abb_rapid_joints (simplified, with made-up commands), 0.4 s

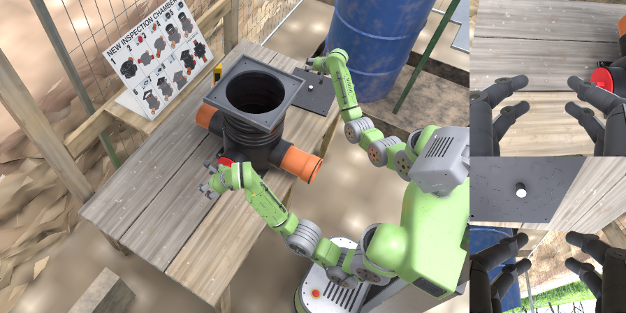R joints 37 49 8 71 29 -105 -30, 645 -640 207, 48 -44 -76, 84 48 25, 43, tips 18 -30 146, 18 29 146, -18 30 146, -18 -30 146. L joints 3 16 83 39 53 -130 137, 663 200 310, 57 -8 -82, -3 -100 8, 45, tips 19 30 147, 18 -31 146, -18 -31 147, -18 31 147. Torso joints 462. Base. Camera 233 708 1474, 30 -46 -83, -84 -54 0
T_ROB_R: MoveAbsJ [36.9,48.8,7.8,70.7,29.3,-104.6,-30.0], v10, fine, tool0;
T_ROB_R: g_MoveTo 43.4;
T_ROB_R: Set_thumb [18.1,-30.1,146.3];
T_ROB_R: Set_index [18.4,29.3,146.3];
T_ROB_R: Set_middle [-18.4,29.8,146.1];
T_ROB_R: Set_ring [-18.4,-29.6,146.2];
T_ROB_L: MoveAbsJ [3.1,15.8,82.8,39.2,53.4,-129.6,137.0], v10, fine, tool0;
T_ROB_L: g_MoveTo 45.4;
T_ROB_L: Set_thumb [18.6,30.4,146.5];
T_ROB_L: Set_index [18.4,-31.0,146.4];
T_ROB_L: Set_middle [-18.4,-30.9,146.6];
T_ROB_L: Set_ring [-18.4,30.9,146.6];
Set_torso [461.7];
Set_base [0.0,0.0,0.0];

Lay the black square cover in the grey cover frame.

T_ROB_R: MoveAbsJ [38.1,46.3,3.0,69.2,20.4,-88.8,-51.9], v200, fine, tool0;
T_ROB_R: g_MoveTo 43.8;
T_ROB_R: Set_thumb [18.1,-30.3,146.3];
T_ROB_R: Set_index [18.4,30.0,146.2];
T_ROB_R: Set_middle [-18.4,30.0,146.1];
T_ROB_R: Set_ring [-18.4,-29.9,146.2];
T_ROB_L: g_MoveTo 45.6;
T_ROB_L: Set_thumb [18.6,29.7,146.8];
T_ROB_L: Set_index [18.4,-31.4,147.1];
T_ROB_L: Set_middle [-18.4,-30.8,146.4];
T_ROB_L: Set_ring [-18.4,30.8,146.7];
Set_base [0.1,0.1,0.0];
